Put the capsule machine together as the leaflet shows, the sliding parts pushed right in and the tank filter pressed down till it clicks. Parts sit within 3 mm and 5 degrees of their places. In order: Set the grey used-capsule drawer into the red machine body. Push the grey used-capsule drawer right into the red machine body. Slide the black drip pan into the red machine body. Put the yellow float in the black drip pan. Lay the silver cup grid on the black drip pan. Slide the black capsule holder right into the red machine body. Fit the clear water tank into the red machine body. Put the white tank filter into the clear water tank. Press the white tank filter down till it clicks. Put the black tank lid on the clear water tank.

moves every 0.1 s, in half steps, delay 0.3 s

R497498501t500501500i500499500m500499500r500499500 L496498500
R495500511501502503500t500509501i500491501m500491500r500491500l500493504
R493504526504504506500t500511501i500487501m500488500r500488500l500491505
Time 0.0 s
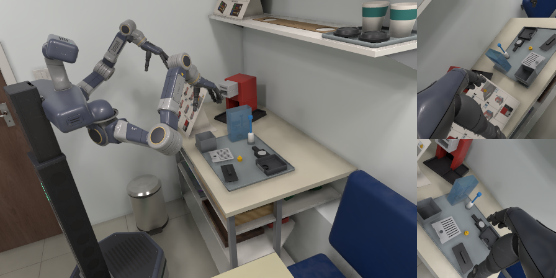C528 R486616545500600500575500566096t515488623i521606624m504606625r487607622l472604602e452614469 L425596631500600500400500502096t515512623i521394624m504394625r487393622l472396602e346597653

R491520547504506509500t500515501i500486501m500488500r500488500l501491504 L497500501
R489540566506506510500t500513500i500488500m500488500r500488500l501490504
R485552578506506510500t500512500i500489500m500488500r500488500l500492503
R482556579508506511500t500513500i500489500m500488500r500488500l500491502e519522541
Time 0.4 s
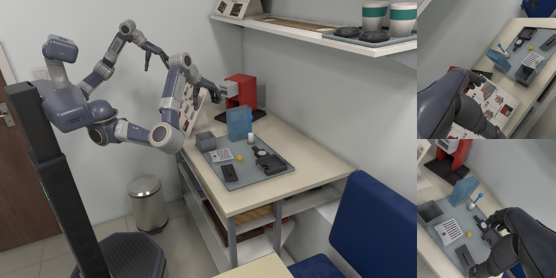C528 R485617549496600502577501564083t515498624i521594625m504596625r487597622l472597606e453613470 L425595631500600500400500502096t515512623i521394624m504394625r487393622l472396602e346597653

R482556579511508514500t500505500i500495500m500489500r500490500l500489500
R482556579511510519500t500503500i500495500m500495500r500495500
R481556580511510522500t500502500m500496500r500497500l500498499
R481556580513512523500t500503500i500497500l500499500
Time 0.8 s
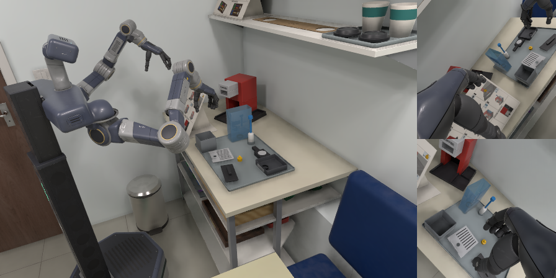C528 R482630569486599509580506560051t515514624i521579626m504580625r488580622l473583610e458619482 L425596631500600500400500502096t515512623i521394624m504394625r487393622l472396602e346597653

R481554580515512523500t500502500e507538548
R481554580514514525500t500508499i500495499m500497499r500499500
R480554578513514527500t500501500i500500499m500501500
R480554578513514527500i500501500m500501500
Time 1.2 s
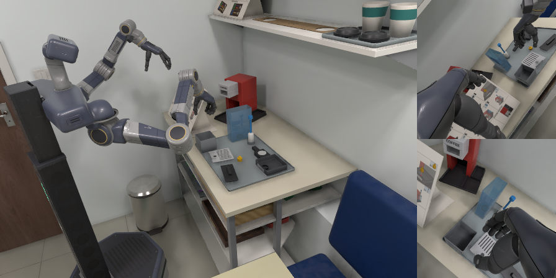C528 R478643587470593519583515554045t515516624i521576626m504576625r488578622l473579609e461628493 L425596631500600500400500502096t515512623i521394624m504394625r487393622l472396602e346597653

R482554579514516525500
R483556581513516527500e491536552
R481556580511516526500
R480556578510516523500
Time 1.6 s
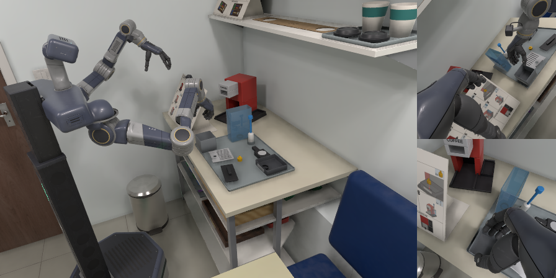C528 R473655606454583532584528547044t515518624i521576625m504577625r488577622l473579609e460637505 L425596631500600500400500502096t515512623i521394624m504394625r487393622l472396602e346597653

R480552570510514521500
R480544561507512517500
R480532548506510514500
R481522533504506509500
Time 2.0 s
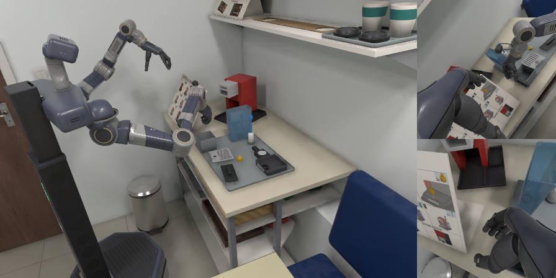C528 R469667623444570544582541540044t515517624i521576625m504577625r488577622l473579609e457645516 L425596631500600500400500502096t515512623i521394624m504394625r487393622l472396602e346597653

R488512519503504504500
hold
hold
hold
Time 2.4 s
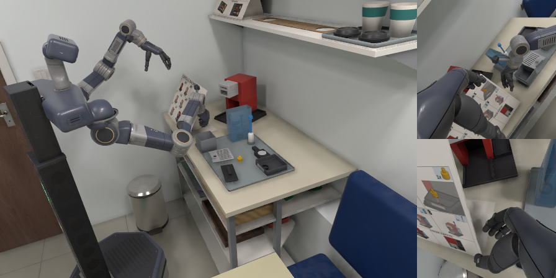C528 R466673632441564549581546537044t515517624i521576625m504577625r488577622l473579609e455648522 L424596631500600500400500502096t515512623i521394624m504394625r487393622l472396602e346597653

hold
R496498498
R496496498e503494499
R497496496e504492500
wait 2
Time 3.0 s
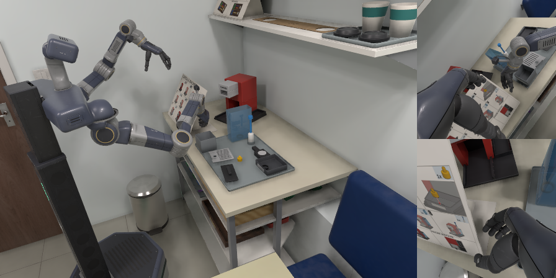C528 R465673632441564549581546537044t515517624i521576625m504577625r488577622l473579609e455648522 L424596631500600500400500502096t515512623i521394624m504394625r487393622l472396602e346597653

R497500501
R489508512500498500500
R481518524
R477524531500498500500
R476524530
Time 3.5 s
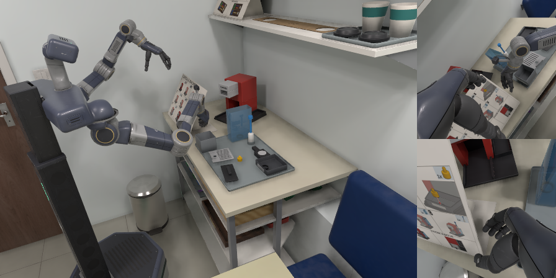C528 R465673632441564549581546537044t515517624i521576625m504577625r488577622l473579609e455647523 L425595631500600500400500502096t515512623i521394624m504394625r487393622l472396602e346597653

R474516520
R476508508
R484502501
R494500499
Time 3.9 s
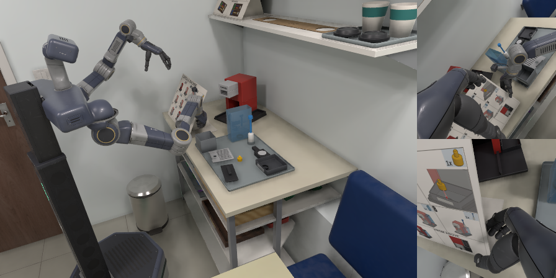C528 R461677638440564548580546539044t515517624i521576625m504577625r488577622l473579609e453649527 L424596631500600500400500502096t515512623i521394624m504394625r487393622l472396602e346597653

hold
hold
hold
R493498496
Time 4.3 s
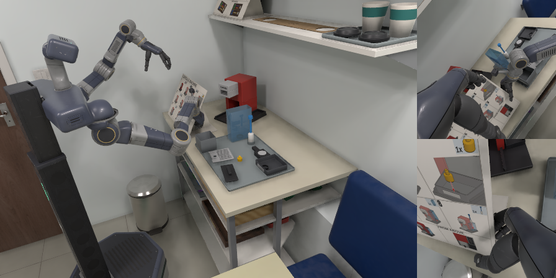C528 R458679640440564548580546538044t515517624i521576625m504577625r488577622l473579609e453650528 L424596631500600500400500502096t515512623i521394624m504394625r487393622l472396602e346597653

R489498495
R489498495
R489498495
R489500495
R488500494
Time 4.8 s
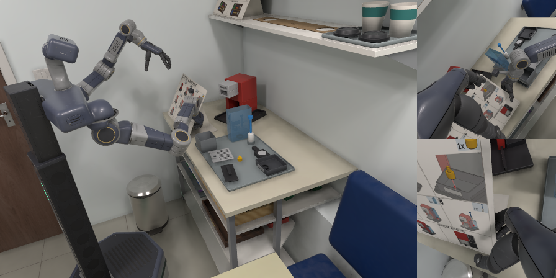C528 R457679639440564548580546538044t515517624i521576625m504577625r488577622l473579609e453650527 L424596631500600500400500502096t515512623i521394624m504394625r487393622l472396602e346597653

R488498494
R488496496
R488498496i500499500e504494497
R488498494e502498496
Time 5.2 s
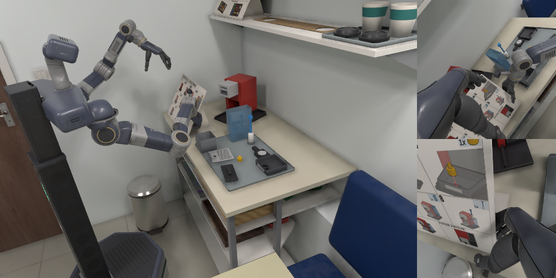C528 R454679638440564548580546538044t515517624i521577625m504577625r488577622l473579609e453651526 L425596631500600500400500502096t515512623i521394624m504394625r487393622l472396602e346597653

R489498495e499502497
R488498496500498500500
R487498495
R488498494
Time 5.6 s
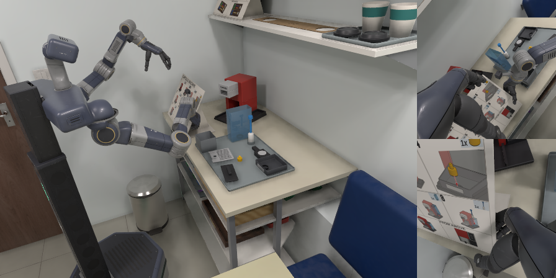C528 R452679637440564548580546538044t515517624i521577625m504577625r488577622l473579609e453651525 L424595631500600500400500502096t515512623i521394624m504394625r487393622l472396602e346597653

R489498495i500498500
R489500495
R488500494
R488498494
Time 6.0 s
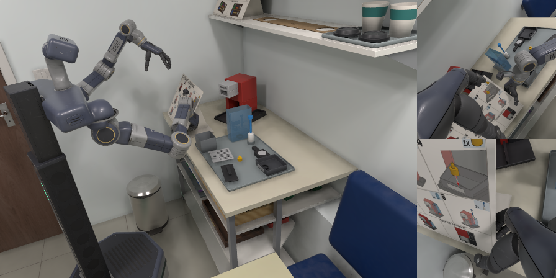C528 R450679637440564548580546539044t515517624i521577626m504577625r488577622l473579609e453651524 L424596631500600500400500502096t515512623i521394624m504394625r487393622l472396602e346597653

R489498495
R489498495
R488498494
R487498495i500499499
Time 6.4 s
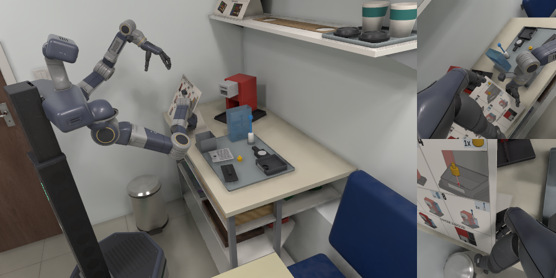C528 R447679636440564548580546539044t515517624i521576626m504577625r488577622l473579609e452652523 L424596631500600500400500502096t515512623i521394624m504394625r487393622l472396602e346597653

R487498495
R487500495
R489500495
R489498495
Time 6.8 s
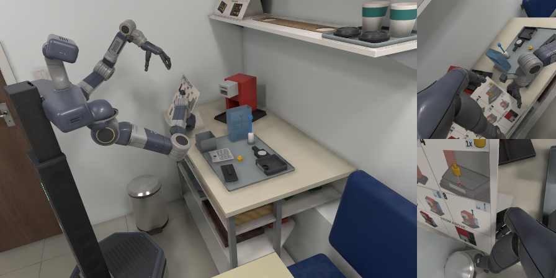C528 R445679635440564548580546539044t515517624i521576625m504577625r488577622l473579609e452653523 L424596631500600500400500502096t515512623i521394624m504394625r487393622l472396602e346597653

hold
Ri500500501
hold
hold
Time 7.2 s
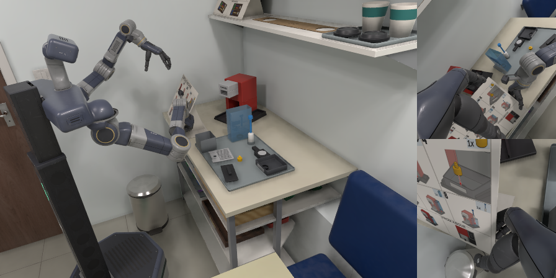C528 R443679634440564548580546539044t515517624i521576625m504577625r488577622l473579609e452654522 L424596631500600500400500502096t515512623i521394624m504394625r487393622l472396602e346597653

R512494495
R526490489
R532482476e510490480
R535474462e513488471
R537470454499500497500e512486468
R535468449496500495500e512482468
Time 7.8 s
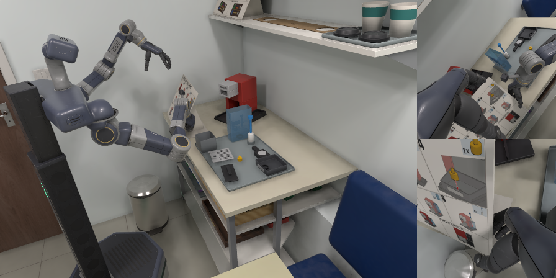C528 R447677633440564548580546539044t515517624i521576626m504577625r488577622l473579609e453653520 L424596631500600500400500502096t515512623i521394624m504394625r487393622l472396602e346597653

R529468434485498490500e516470468
R526470419477496484500e519464463
R519480406476494485500e515468454
R514494399478496486500e507480443
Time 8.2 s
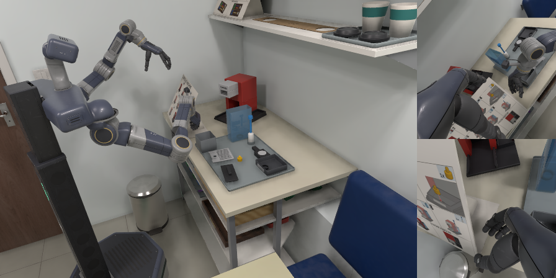C528 R455671622442567546581545538044t515517624i521576626m504577625r488577622l473579609e456648512 L425595631500600500400500502096t515512623i521394624m504394625r487393622l472396602e346597653

R513506396483496489500e497496431
R512516398488498492500e487508424
R512522398492498494500e479516419
R511526400494498495500e470522419
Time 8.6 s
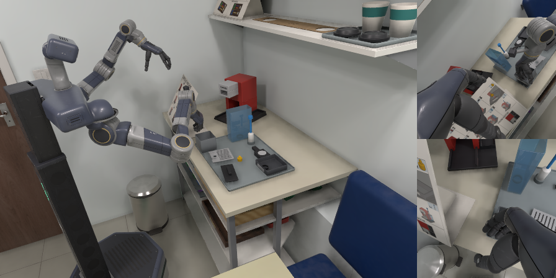C528 R460669601449580532585541533044t515517624i521576626m504577625r488577622l473579609e458644499 L424596631500600500400500502096t515512623i521394624m504394625r487393622l472396602e346597653

R513528401496500495500e461524419
R512530403496502495500e454522423
R512532403493502496500
R514534404491502495500
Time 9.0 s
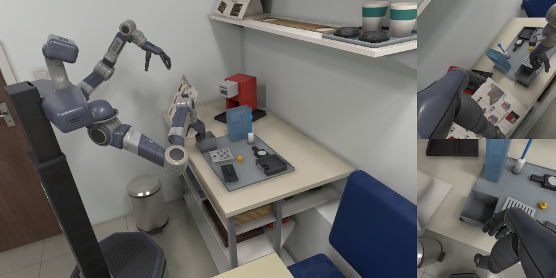C528 R463673581452583528587539531044t515517624i521576626m504577625r488577622l473579609e453648485 L425596631500600500400500502096t515512623i521394624m504394625r487393622l472396602e346597653

R514532404490502493500
R514530404487502491500e451502443
R513532405482504491500e455494448
R513532405479504489500e458492456
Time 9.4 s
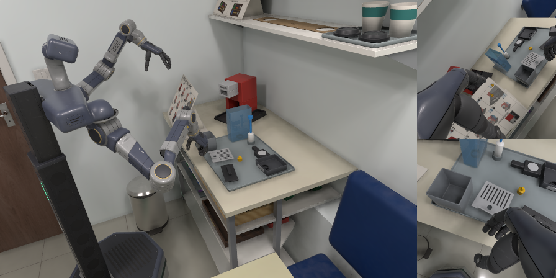C528 R466681559456586525588537528044t515517624i521576626m504577625r488577622l473579609e441653468 L425595631500600500400500502096t515512623i521394624m504394625r487393622l472396602e346597653

R514534408476504485500e458492460
R512536412474504485500e462490465
R510538424474504485500
R508538441477504488500
